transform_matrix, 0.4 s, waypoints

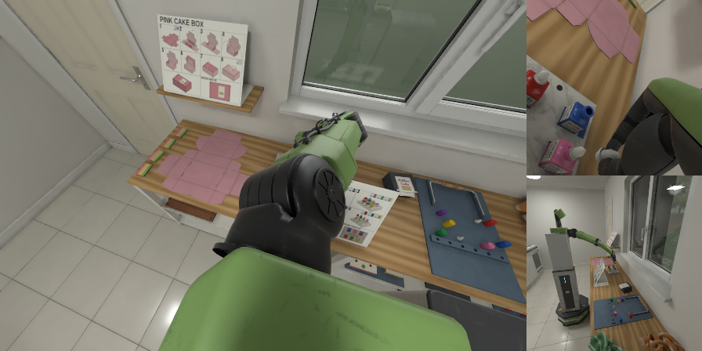R 75 -751 905, -10 -27 -96, 99 -16 -6, 1, tips 16 35 124, 16 58 125, 7 44 66, -10 42 59. Base. Head -72 56. Camera 73 -68 1604, 17 -53 -83, -95 -31 0
matrix: 0.140 0.985 -0.100 0.075 0.950 -0.163 -0.268 -0.751 -0.280 -0.058 -0.958 0.905; gripper: 0.001; thumb: 0.016 0.035 0.124; index: 0.016 0.058 0.125; middle: 0.007 0.044 0.066; ring: -0.010 0.042 0.059
base: 0.000 0.000 0.000
head: -1.257 0.977

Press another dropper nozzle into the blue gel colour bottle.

matrix: 0.054 0.998 -0.022 0.140 0.922 -0.059 -0.383 -0.743 -0.384 0.000 -0.923 0.886; gripper: 0.000; thumb: 0.017 0.040 0.122; index: 0.017 0.053 0.124; middle: 0.007 0.044 0.065
